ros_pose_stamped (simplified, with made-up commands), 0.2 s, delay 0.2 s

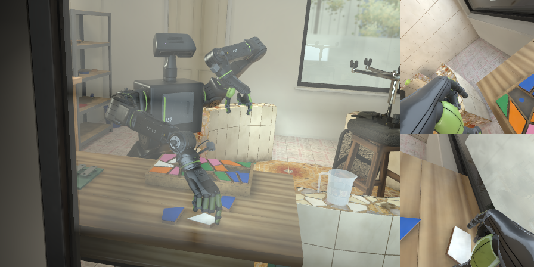R 706 -273 29, 0 -1 -100, 99 11 0, 53, tips 15 0 125, 16 93 126, 7 44 74, -10 40 66, -21 39 59. L 416 79 244, 1 1 -100, -74 -67 -1, 40, tips 15 -9 124, 15 -84 125, 6 -43 74, -10 -40 66, -21 -40 59. Base. Camera 1501 -879 559, -78 56 -28, 57 82 5
right_pose: {position: {x: 0.7058, y: -0.2726, z: 0.0288}, orientation: {x: 0.666, y: 0.746, z: -0.003, w: 0.001}}
right_gripper: {position: 0.0531}
right_thumb: {thumb_x: 0.0153, thumb_y: 0.0003, thumb_z: 0.1246}
right_index: {index_x: 0.0156, index_y: 0.0929, index_z: 0.1257}
right_middle: {middle_x: 0.0065, middle_y: 0.0439, middle_z: 0.0745}
right_ring: {ring_x: -0.0096, ring_y: 0.0403, ring_z: 0.0657}
right_little: {little_x: -0.0213, little_y: 0.0387, little_z: 0.0592}
left_pose: {position: {x: 0.4158, y: 0.0794, z: 0.2440}, orientation: {x: -0.914, y: 0.405, z: -0.002, w: 0.006}}
left_gripper: {position: 0.0401}
left_thumb: {thumb_x: 0.0149, thumb_y: -0.0088, thumb_z: 0.1243}
left_index: {index_x: 0.0147, index_y: -0.0845, index_z: 0.1255}
left_middle: {middle_x: 0.0060, middle_y: -0.0434, middle_z: 0.0741}
left_ring: {ring_x: -0.0096, ring_y: -0.0403, ring_z: 0.0657}
left_little: {little_x: -0.0214, little_y: -0.0395, little_z: 0.0593}
base: {forward: 0.0000, left: 0.0000, turn_left: 0.000}

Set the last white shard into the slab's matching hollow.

right_pose: {position: {x: 0.7076, y: -0.2740, z: 0.0167}, orientation: {x: 0.663, y: 0.749, z: 0.000, w: 0.002}}
right_gripper: {position: 0.0435}
right_thumb: {thumb_x: 0.0144, thumb_y: 0.0073, thumb_z: 0.1246}
right_index: {index_x: 0.0147, index_y: 0.0860, index_z: 0.1257}
right_middle: {middle_x: 0.0065, middle_y: 0.0440, middle_z: 0.0745}
right_ring: {ring_x: -0.0097, ring_y: 0.0403, ring_z: 0.0656}
right_little: {little_x: -0.0211, little_y: 0.0387, little_z: 0.0593}
left_pose: {position: {x: 0.4158, y: 0.0793, z: 0.2440}, orientation: {x: -0.914, y: 0.405, z: -0.003, w: 0.006}}
left_gripper: {position: 0.0406}
left_thumb: {thumb_x: 0.0149, thumb_y: -0.0083, thumb_z: 0.1243}
left_index: {index_x: 0.0147, index_y: -0.0847, index_z: 0.1255}
left_middle: {middle_x: 0.0060, middle_y: -0.0434, middle_z: 0.0742}
left_ring: {ring_x: -0.0097, ring_y: -0.0409, ring_z: 0.0649}
left_little: {little_x: -0.0213, little_y: -0.0394, little_z: 0.0589}
base: {forward: -0.0001, left: 0.0000, turn_left: 0.000}
